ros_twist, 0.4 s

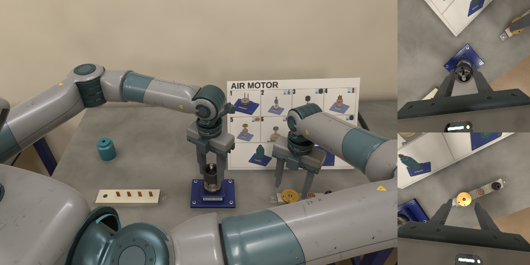R 543 -438 910, 0 0 -100, -27 -96 0, 70. L 500 -206 950, 0 0 -100, -30 -96 0, 52. Base. Camera -98 -412 1654, 71 28 -65, 32 -94 -6

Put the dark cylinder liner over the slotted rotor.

right_twist: {linear: {x: 0.000, y: 0.000, z: 0.000}, angular: {x: 0.00, y: 0.00, z: 0.00}}
right_gripper: {position: 0.070}
left_twist: {linear: {x: 0.000, y: 0.000, z: -0.023}, angular: {x: 0.00, y: 0.00, z: 0.00}}
left_gripper: {position: 0.041}
cmd_vel: {linear: {x: 0.000, y: 0.000}, angular: {z: 0.000}}
